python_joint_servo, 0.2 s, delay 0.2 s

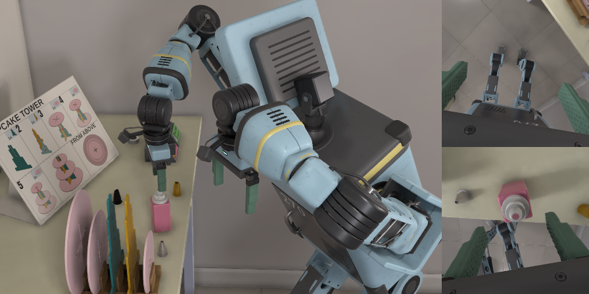R joints 22 132 10 133 124 -64 58, 350 -328 165, -1 0 -100, -30 -95 1, 70. L joints 154 20 -81 100 -52 103 -93, 363 47 344, 0 0 -100, 0 -100 0, 110. Torso joints 390. Base. Camera 969 937 1096, -47 -72 -51, -84 54 0
right.servo_j([0.378, 2.312, 0.172, 2.320, 2.166, -1.116, 1.019])
right.gripper.move(0.070)
left.servo_j([2.687, 0.356, -1.407, 1.750, -0.908, 1.803, -1.617])
left.gripper.move(0.110)
torso.move(0.390)
base.move(0.000, 0.000, 0.000)

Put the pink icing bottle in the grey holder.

right.servo_j([0.242, 2.278, 0.146, 2.357, 2.008, -1.001, 1.110])
